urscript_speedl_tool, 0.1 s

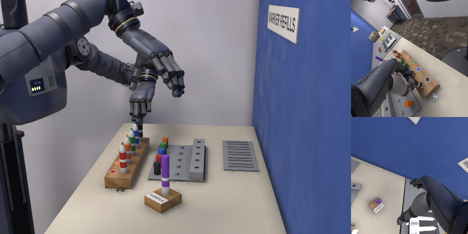R -46 193 820, 0 100 0, 92 0 -39, 96, tips 15 -12 123, 21 106 124, 4 106 125, -13 107 122, -28 104 102. L -129 405 1225, 2 100 -5, 32 4 94, 8, tips 15 -33 124, 24 -55 125, 6 -56 124, -10 -42 58, -22 -41 52. Base. Camera 517, 0 31 95, 100 1 0

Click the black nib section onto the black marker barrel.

speedl(in_tool([0.000, 0.000, 0.000, 0.00, 0.00, 0.00]), a=5) # right
rq_move(0) # right
set_thumb([0.000, 0.000, 0.000]) # right
set_index([0.000, 0.000, 0.000]) # right
set_middle([0.000, 0.000, 0.000]) # right
set_ring([0.000, 0.000, 0.000]) # right
set_little([0.000, 0.000, 0.000]) # right
speedl(in_tool([-0.002, -0.003, 0.048, 0.00, 0.00, 0.00]), a=5) # left
rq_move(255) # left
set_thumb([0.000, 0.000, 0.000]) # left
set_index([0.000, 0.000, 0.000]) # left
set_middle([0.000, 0.000, 0.000]) # left
set_ring([0.000, 0.000, 0.000]) # left
set_little([0.000, 0.000, 0.000]) # left
set_base([0.000, 0.000, 0.00])
